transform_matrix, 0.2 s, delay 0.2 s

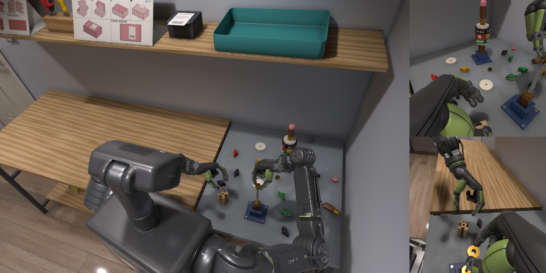R 435 -119 984, -41 12 -91, 31 95 -1, 8, tips 15 29 124, 15 61 125, 7 44 67, -10 41 59, -21 40 54. L 412 42 910, -8 -59 -81, -99 14 0, 40, tips 15 -19 124, 24 -74 125, 7 -74 125, -10 -40 66, -22 -39 60. Base. Camera -127 -337 1889, 55 43 -72, 53 -84 -11
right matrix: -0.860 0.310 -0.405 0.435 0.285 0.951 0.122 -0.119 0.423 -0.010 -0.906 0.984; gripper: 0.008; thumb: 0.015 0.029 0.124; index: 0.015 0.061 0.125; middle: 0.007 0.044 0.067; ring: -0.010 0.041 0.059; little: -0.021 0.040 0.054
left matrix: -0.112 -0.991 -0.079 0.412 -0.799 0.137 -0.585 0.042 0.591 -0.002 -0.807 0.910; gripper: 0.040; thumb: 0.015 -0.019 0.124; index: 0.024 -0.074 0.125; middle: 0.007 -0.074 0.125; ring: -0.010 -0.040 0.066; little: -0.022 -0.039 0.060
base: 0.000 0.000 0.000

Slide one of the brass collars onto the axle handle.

right matrix: -0.860 0.311 -0.405 0.435 0.286 0.950 0.123 -0.119 0.423 -0.010 -0.906 0.950; gripper: 0.000; thumb: 0.016 0.034 0.123; index: 0.017 0.057 0.124; ring: -0.010 0.042 0.059; little: -0.021 0.040 0.053
left matrix: -0.112 -0.991 -0.079 0.412 -0.799 0.137 -0.585 0.042 0.590 -0.002 -0.807 0.910; gripper: 0.041; little: -0.021 -0.039 0.059
